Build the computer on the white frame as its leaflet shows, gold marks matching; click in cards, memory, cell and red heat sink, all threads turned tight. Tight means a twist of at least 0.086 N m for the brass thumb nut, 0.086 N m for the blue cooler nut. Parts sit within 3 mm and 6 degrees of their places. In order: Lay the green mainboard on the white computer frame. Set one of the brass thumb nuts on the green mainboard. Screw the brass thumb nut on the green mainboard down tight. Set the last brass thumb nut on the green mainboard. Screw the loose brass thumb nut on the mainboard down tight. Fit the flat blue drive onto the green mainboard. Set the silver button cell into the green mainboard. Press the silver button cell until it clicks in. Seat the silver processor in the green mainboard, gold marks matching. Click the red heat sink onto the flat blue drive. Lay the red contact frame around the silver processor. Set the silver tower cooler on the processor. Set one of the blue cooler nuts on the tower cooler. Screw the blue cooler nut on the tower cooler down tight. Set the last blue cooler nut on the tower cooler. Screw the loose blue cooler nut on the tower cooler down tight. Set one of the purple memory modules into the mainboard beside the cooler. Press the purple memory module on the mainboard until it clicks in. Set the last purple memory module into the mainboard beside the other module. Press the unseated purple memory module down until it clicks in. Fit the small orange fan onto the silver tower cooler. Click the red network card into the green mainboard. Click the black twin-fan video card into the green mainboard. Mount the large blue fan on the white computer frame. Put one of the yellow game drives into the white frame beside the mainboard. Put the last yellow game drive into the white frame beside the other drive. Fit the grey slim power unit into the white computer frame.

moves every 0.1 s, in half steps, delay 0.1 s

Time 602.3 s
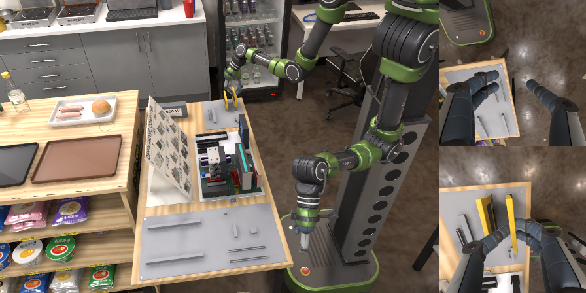C541 R511740648506600502599494516004t500490645i512510647m488510646e581676584 L552715396500600500487500401046t500532645i512469646m488469647e625680460

R480410434498458499500
R470424408498454499500
R463442392498452499500
R460464381500450500500
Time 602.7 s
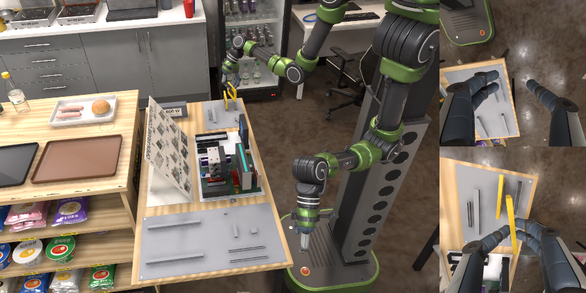C541 R507726637506600503592493539004t500490645i512510647m488510646e581677582 L553715396500600500487500401046t500532645i512469646m488469647e625680460

R461480377500450500500
R460490374498450499500
R460494374498452499500
R458498373497452501500
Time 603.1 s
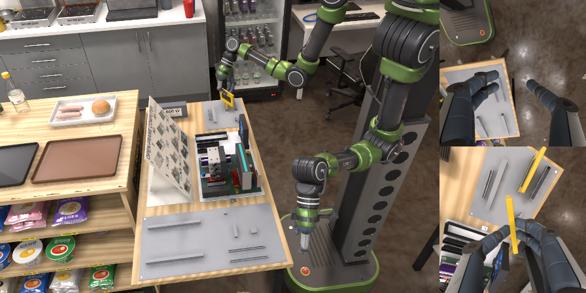C541 R500723616505600505577493564004t500490645i512510647m488510646e581678576 L552715396500600500487500401046t500532645i512469646m488469647e625680460

R460498374497452501500
R458498373497452501500
R459498376498450499500
R457500375500450500500
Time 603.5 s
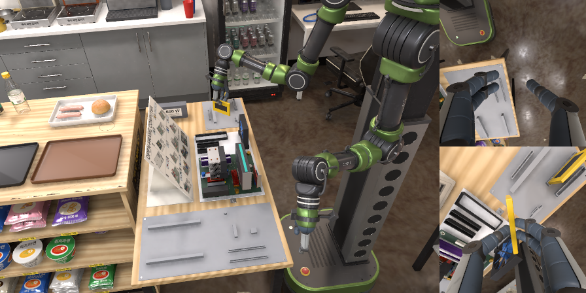C541 R493723595504600506556493583004t500490645i512510647m488510646e579678572 L552715396500600500487500401046t500532645i512469646m488469647e625680460

R459500376499452502500
R458502373497452501500
R459506376497452501500t500515493m500487494
R460520379498450499500
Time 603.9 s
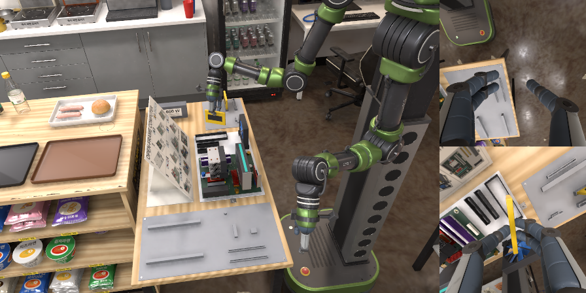C541 R486723574502600507530493595004t500490645i512510647m488510646e574677568 L552715396500600500487500401046t500532645i512469646m488469647e625680460

R463534385500452500500
R469550406500456500500
R478560430497462501500
R487560457497470501500
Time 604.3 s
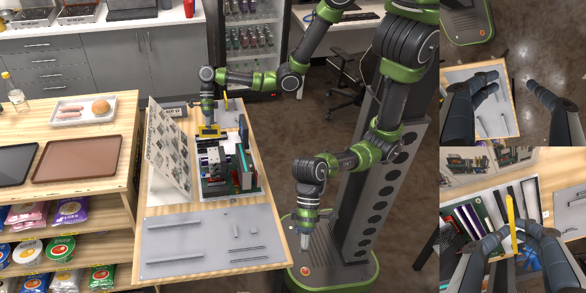C541 R479730556501600507503493600004t500489645i512510647m488510646e567675564 L552715396500600500487500401046t500532645i512469646m488469647e625680460

R496552476497478501500
R499536490499484502500
R501522498
hold
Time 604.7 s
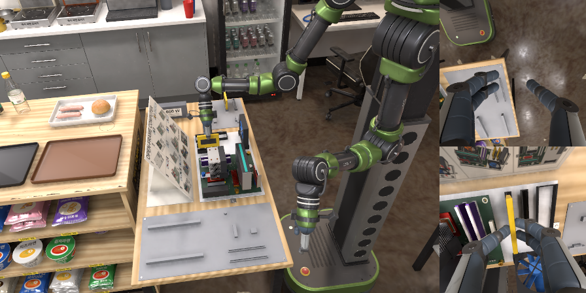C541 R478738551500600506490494599004t500489645i512510647m488510646e562673563 L552715396500600500487500401046t500532645i512469646m488469647e625680460

R502504501
hold
hold
hold
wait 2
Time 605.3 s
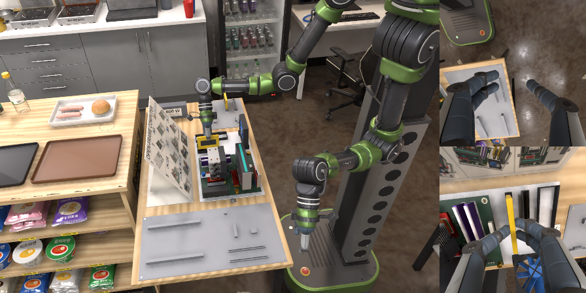C541 R478739551500600506490494599004t500489645i512510647m488510646e562673563 L552715396500600500487500401046t500532645i512469646m488469647e625680460

hold
hold
R503498502
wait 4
R501500498503500507500
R504502498504500512500
R507504497505500515500
R507504500503500511500
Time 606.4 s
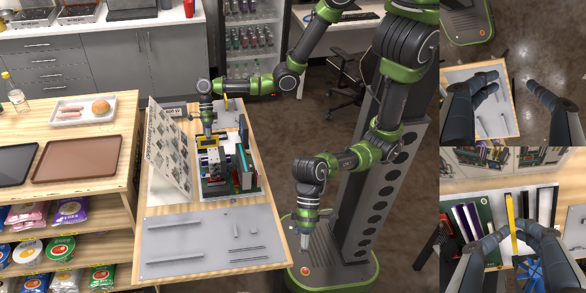C541 R478740551497600507490492599004t500489645i512510647m488510646e564674563 L552715396500600500487500401046t500532645i512469646m488469647e625680460

R504506500
R502508501
R503506499
R504504500
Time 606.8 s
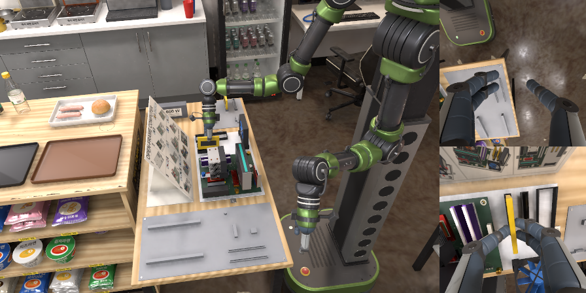C541 R478741551492599509490491599004t500489645i512510647m488510646e567675562 L553715396500600500487500401046t500532645i512469646m488469647e625680460

R507500500
R506500501501500498500
R504502500501500494500
R500504500501500491500
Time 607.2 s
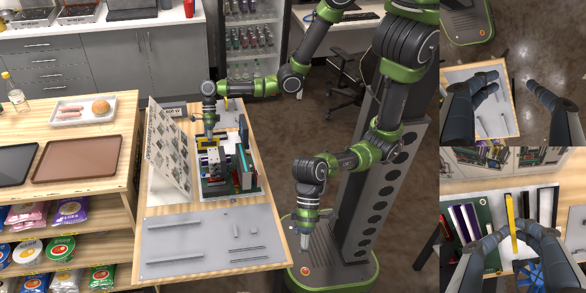C541 R479742551493599509490491599004t500489645i512510647m488510646e567675562 L552715396500600500487500401046t500532645i512469646m488469647e625680460

R496504500501500491500
R494506499500500493500
R496508500500500496500t500515494m500486494
R497508501
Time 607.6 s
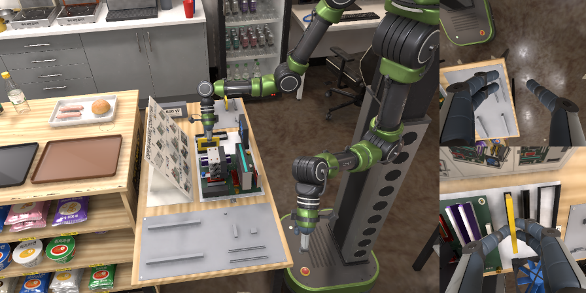C541 R478743551497600509490491599004t500489645i512510647m488510646e564674562 L552715396500600500487500401046t500532645i512469646m488469647e625680460

R500508500
R502510501
R503510499
R502510501
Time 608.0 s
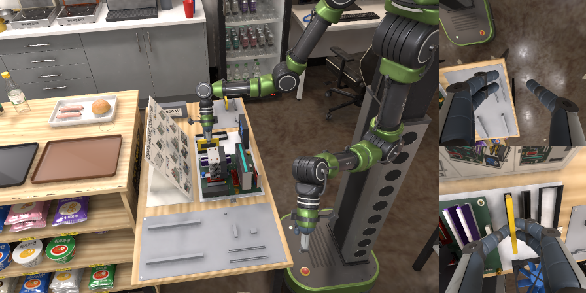C541 R478744551498600509490491599004t500489645i512510647m488510646e562673562 L553715396500600500487500401046t500532645i512469646m488469647e625680460

hold
R502504501
R503504499
hold
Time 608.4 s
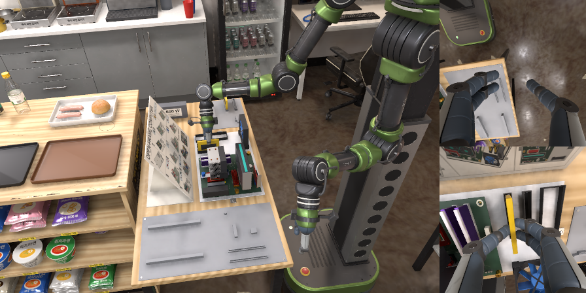C541 R478746551498600509490491599004t500489645i512510647m488510646e562673562 L552715396500600500487500401046t500532645i512469646m488469647e625680460

R503504499
hold
R502504501
R502498501
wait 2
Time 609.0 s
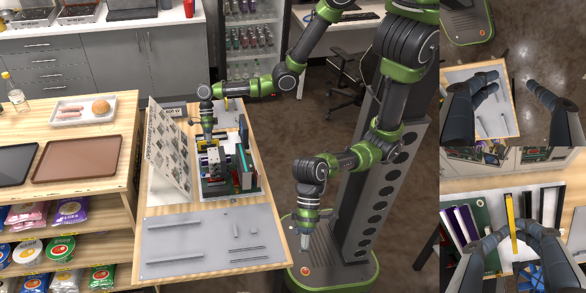C541 R478746551498600509490491599004t500489645i512510647m488510646e562673562 L553715396500600500487500401046t500532645i512469646m488469647e625680460

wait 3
Rt500510496i500490496m500491496
R502500501t500502499i500498499m500498499
Rt500499500i500501500m500501500
Rt500498500i500502500m500502500
Rt500497500i500503500m500503500
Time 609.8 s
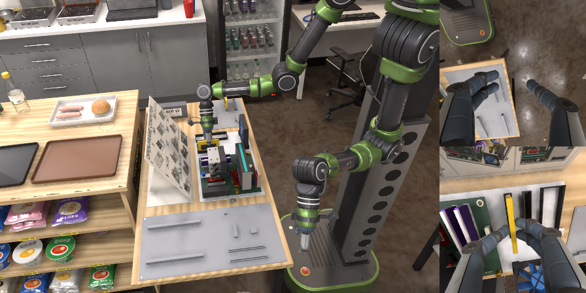C541 R478746551498600509490491599007t500488645i512511647m488512647e562673562 L553715396500600500487500401046t500532645i512469646m488469647e625680460

Rt500496500i500504500m500504500
hold
Ri500503500m500502500
R503498499t500499500
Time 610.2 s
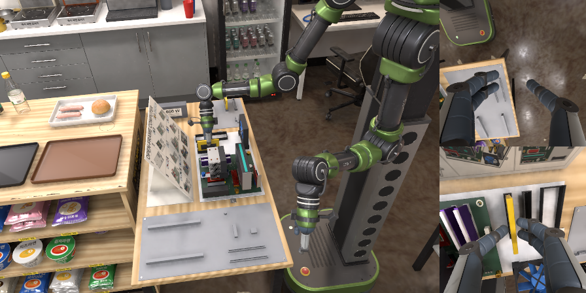C541 R478746551498600509490491599015t500484645i512515647m488515646e562673562 L552715396500600500487500401046t500532645i512469646m488469647e625680460

hold
R503494499
R502484501
R502474501
R502472501
R503476499
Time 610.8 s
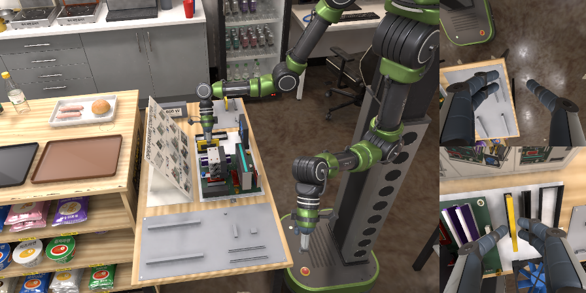C541 R478744551498600509490490599016t500483645i512516647m488516646e563673562 L552715396500600500487500401046t500532645i512469646m488469647e625680460

hold
hold
hold
R504488509500506500500t500498500i500501499m500502500
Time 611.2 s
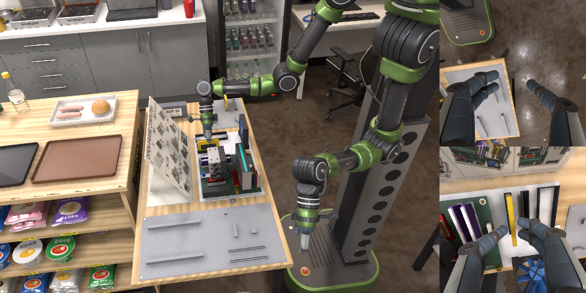C541 R478741551498600509490491599016t500483645i512516647m488516646e563673562 L553715396500600500487500401046t500532645i512469646m488469647e625680460

R507478523500514500500t500495500i500505499m500505500
R513476548500526500500t500495500i500505500m500505500
R517480572499536502500
R523488596499546502500
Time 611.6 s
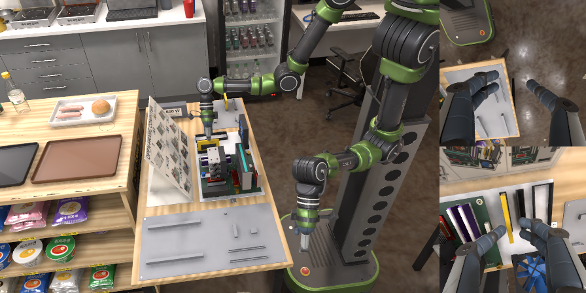C541 R479739554499600509496491599023t500479646i512519646m488519646e565674563 L552715396500600500487500401046t500532645i512469646m488469647e625680460

R527494613499552502500
R529496621500556500500
R529498624500556500500
R529498624500558500500
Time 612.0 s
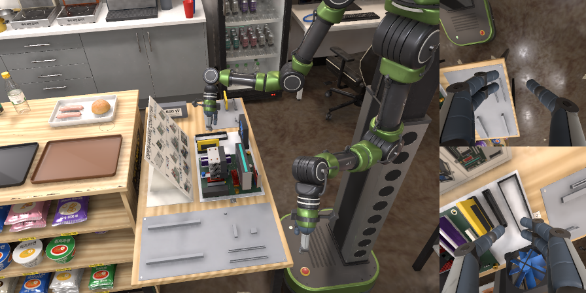C541 R482737572501600508525492597026t500478646i512521647m488521647e571676568 L553715396500600500487500401046t500532645i512469646m488469647e625680460

R530500627500558500500
R530498627500558500500
R530498627500556500500
R529498624501556503500
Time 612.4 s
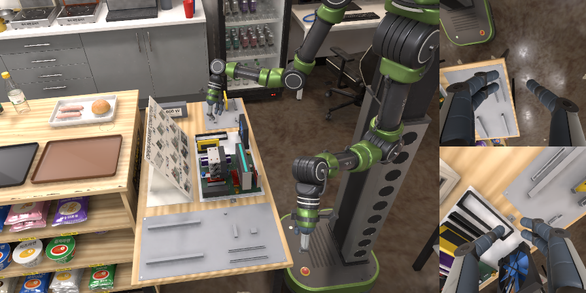C541 R487737593504600507555492583026t500478646i512521647m488521647e575677572 L552715396500600500487500401046t500532645i512469646m488469647e625680460

R529498624502558501500
R529498624500558500500
R529498624500558500500
R531498625500558500500
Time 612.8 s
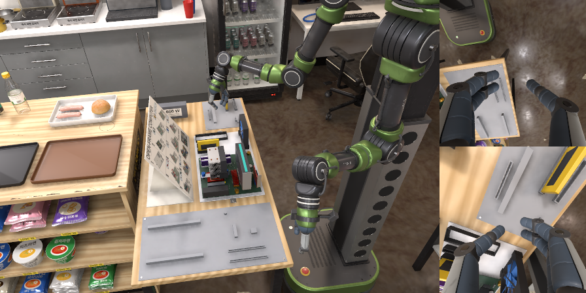C541 R491737614505600505579493560026t500478646i512521647m488521647e576677577 L553715396500600500487500401046t500532645i512469646m488469647e625680460

R530498622502556501500
R527498613502552501500
R523498599502544501500
R521502576500536500500
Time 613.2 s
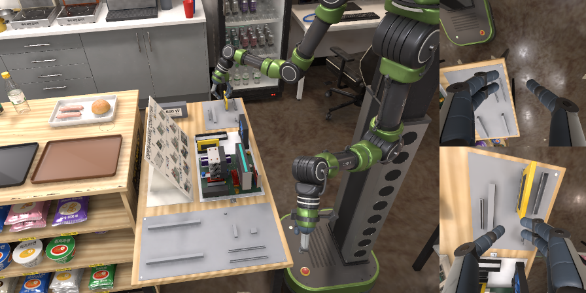C541 R496737635506600502595493531026t500478646i512521647m488521647e575675583 L552715396500600500487500401046t500532645i512469646m488469647e625680460

R515502556500528500500
R511504535500518500500
R507502523502512501500
hold
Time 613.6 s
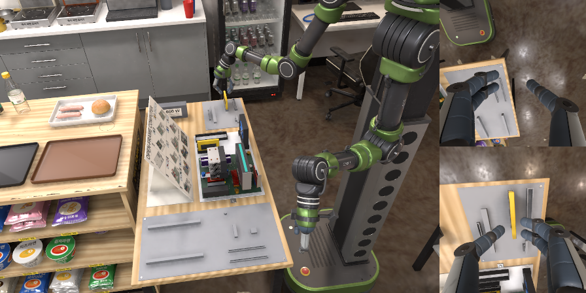C541 R498738646507600500599493514026t500478646i512521647m488521647e574674588 L552715396500600500487500401046t500532645i512469646m488469647e625680460

hold
R503500499500500500500
hold
hold
hold
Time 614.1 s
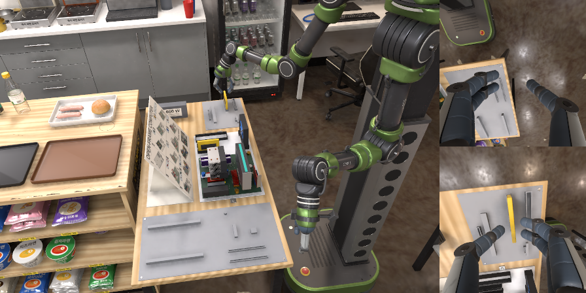C541 R498738647506600501599493511026t500478646i512521647m488521647e574673588 L552715396500600500487500401046t500532645i512469646m488469647e625680460

hold
hold
R502498497
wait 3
R501506498
R501514498
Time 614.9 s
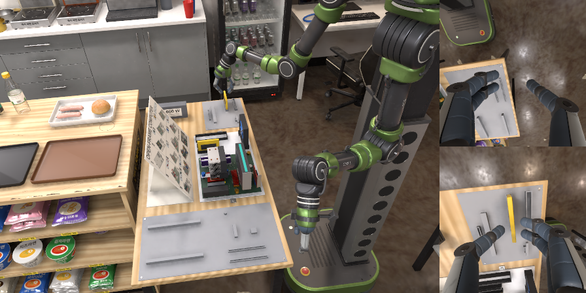C541 R498738647507600501599493511026t500478646i512521647m488521647e574673588 L552715396500600500487500401046t500532645i512469646m488469647e625680460

R501524498500498500500
R503530499
R504530498
R504526498
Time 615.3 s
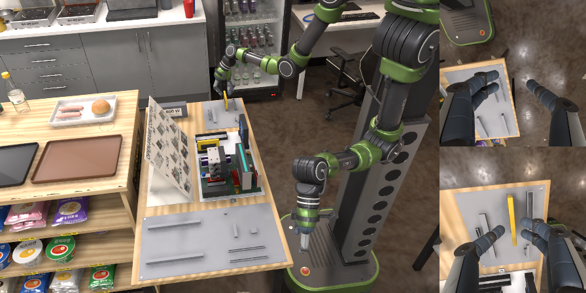C541 R498742647507600501599493512026t500478646i512521647m488521647e573673589 L552715396500600500487500401046t500532645i512469646m488469647e625680460

R501518498
R501512498
hold
hold
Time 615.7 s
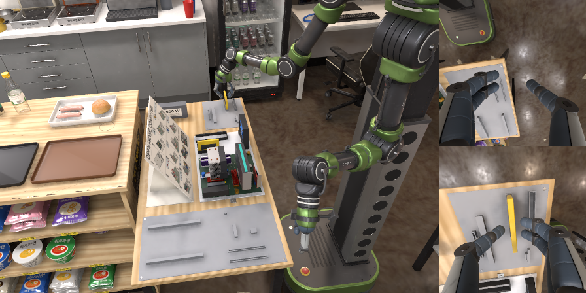C541 R499746647507600501599493512026t500478646i512521647m488521647e573673589 L552715396500600500487500401046t500532645i512469646m488469647e625680460

hold
Rt500504500i500495500m500496500
Rt500505500m500495500
Rt500505500i500494500
Rt500505500i500494500m500495500
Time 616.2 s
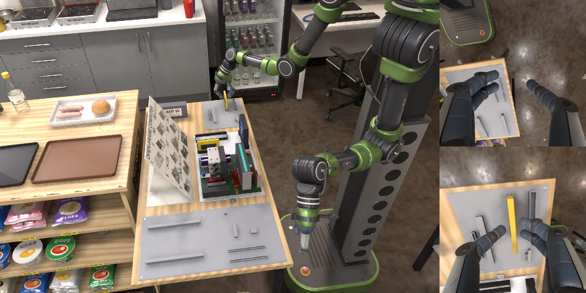C541 R499746647507600501599493512020t500481646i512518647m488518647e573673589 L552715396500600500487500401046t500532645i512469646m488469647e625680460

Rt500505500i500494500m500495500
Rt500505500i500494500m500495500
Rt500505500i500494500m500495500
Rt500505500i500497500m500495500
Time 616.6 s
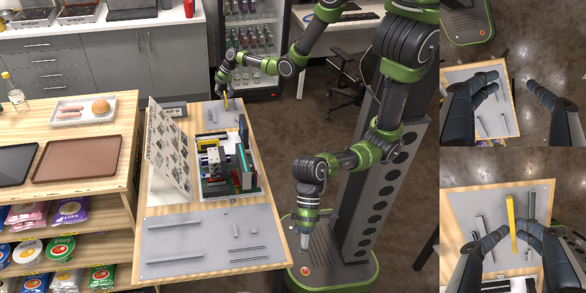C541 R499746647507600501599493512009t500487646i512512647m488513647e573673589 L552715396500600500487500401046t500532645i512469646m488469647e625680460

Rt500500499i500499499m500495500
Rt500507497i500493497m500496498
Rt500513494i500488495m500491496
Rt500519491i500485494m500488494
hold
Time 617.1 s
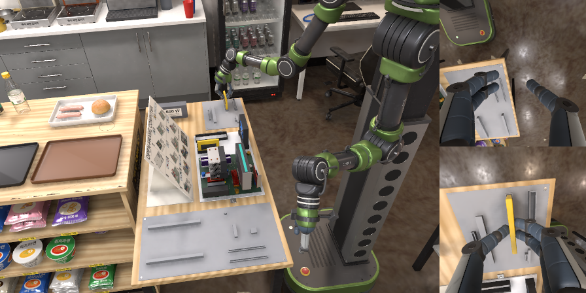C541 R499746647507600501599493512005t500488646i512510647m488510647e573673589 L552715396500600500487500401046t500532645i512469646m488469647e625680460

Rt500517492
Rm500488494
hold
hold
R503484499
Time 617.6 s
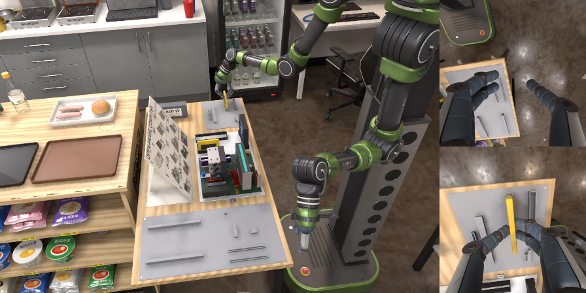C541 R499746647507600501599493512004t500489645i512510647m488510646e573673589 L552715396500600500487500401046t500532645i512469646m488469647e625680460

R501466498
R500444493501496503500
R498434480501490503500
R490446447500472500500
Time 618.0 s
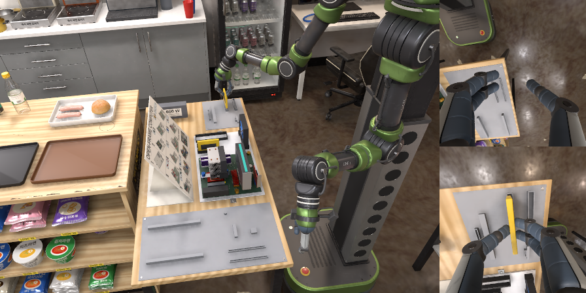C541 R498741646506600501599494513004t500489645i512510647m488510646e574673588 L552715397500600500487500401046t500532645i512469646m488469647e625680460

R479466412500454500500
R472486386500442500500
R471496376500438500500
R469498375500436500500
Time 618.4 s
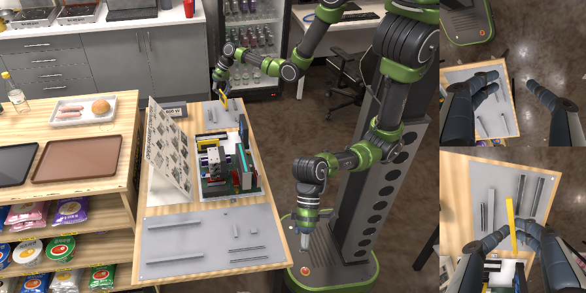C541 R495735632505600503592494538004t500489645i512509647m488510646e575675583 L553715396500600500487500401046t500532645i512469646m488469647e625680460

R470498373500436500500
R469498375500436500500
R469496375497436501500
R469498375497436501500
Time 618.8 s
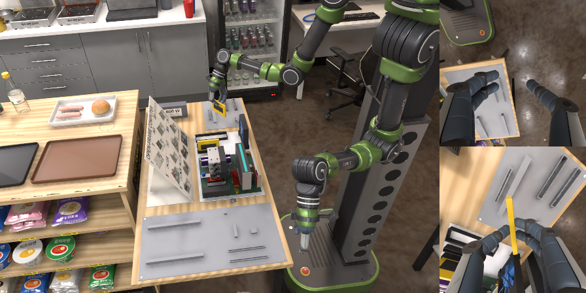C541 R489735611504600506572493569004t500489645i512509647m488510646e575676577 L552715396500600500487500401046t500532645i512469646m488469647e625680460

R471498376497436501500
R471498376500436500500
R471498376500436500500
R469498375500436500500
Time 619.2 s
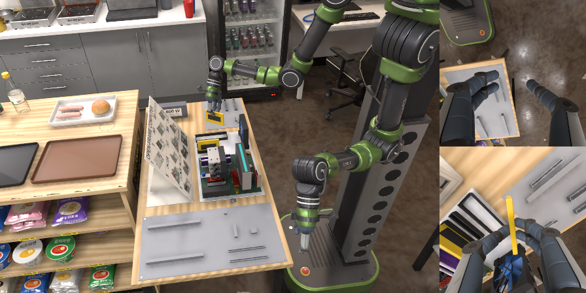C541 R484735590502600506542493591004t500489645i512509647m488510646e572676573 L552715396500600500487500401046t500532645i512469646m488469647e625680460

R470498378497438501500
R473500387497442501500
R476504403499450502500
R482510426500460500500
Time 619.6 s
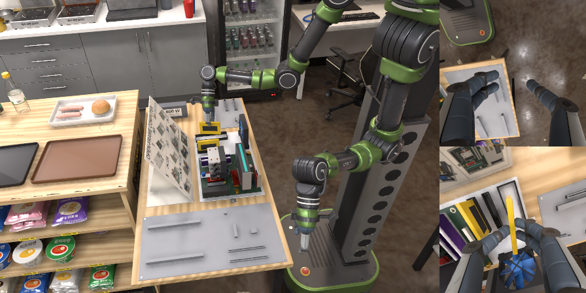C541 R479736571499600506508494600004t500489645i512509647m488510646e566675569 L552715396500600500487500401046t500532645i512469646m488469647e625680460

R489516449500470500500
R496516469498480499500
R498514485498488499500
hold
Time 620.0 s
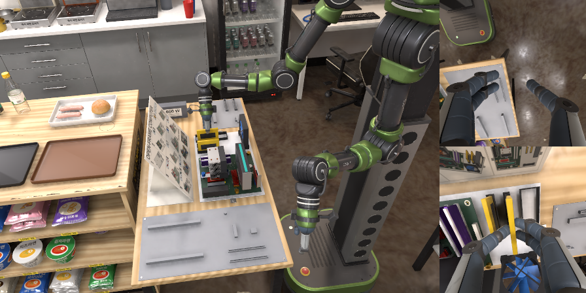C541 R477738562499600506490494599004t500489645i512509647m488510646e562673566 L552715396500600500487500401046t500532645i512469646m488469647e625680460

R501502498499496502500
hold
R503498499
hold
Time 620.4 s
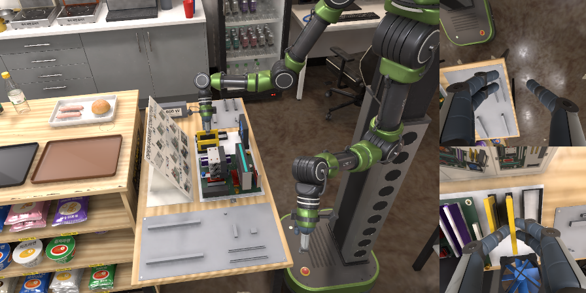C541 R477739561498600506488494599004t500489645i512509647m488510646e561672566 L552715396500600500487500401046t500532645i512469646m488469647e625680460

hold
R502500501501500503500
R502504501501500510500
R504506500500500514500
R507506500499500513500
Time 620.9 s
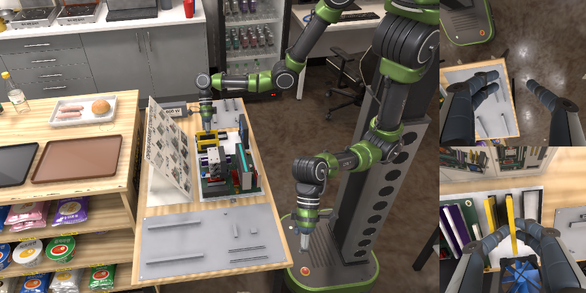C541 R476740561495600506488493599004t500489645i512509647m488510646e562673566 L552715396500600500487500401046t500532645i512469646m488469647e625680460

R507504500498500511500
R504506500
R504506500
R504506500
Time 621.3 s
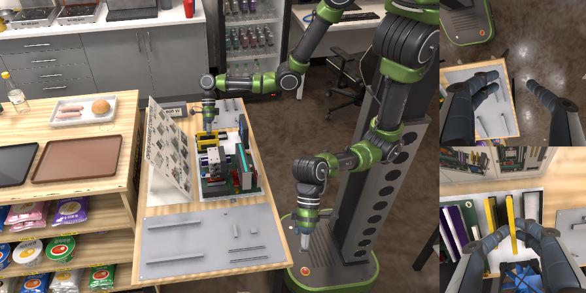C541 R477741561490599505488494599004t500489645i512509647m488510646e566675566 L553715396500600500487500401046t500532645i512469646m488469647e625680460

R506502501501500498500
R506500501502500497500
R504500500501500494500
R500502500500500493500
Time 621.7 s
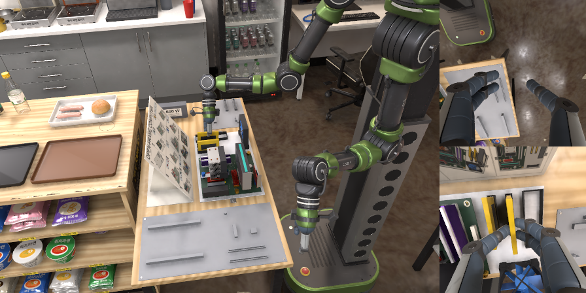C541 R478742561491599506488493599004t500489645i512509647m488510646e566675566 L552715396500600500487500401046t500532645i512469646m488469647e625680460

R497504498501500491500
R496506500
R496506500500500496500
R497508501
